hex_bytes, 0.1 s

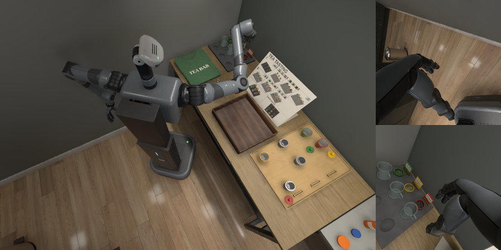R 379 911 1051, 1 100 -1, 63 0 78, 67, tips 17 5 124, 27 88 125, 6 88 125, -13 40 66. L -658 1318 696, 45 85 -27, 89 -40 24, 96, tips 17 13 122, 29 -106 123, 6 -107 125, -18 -107 121. Base. Camera 2000, -4 91 41, 100 4 0

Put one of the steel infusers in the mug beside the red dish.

7187517B87F480487F4DD800800800800800800800800800800800800800800800800800800000800800800800800800800800800800800800800800800
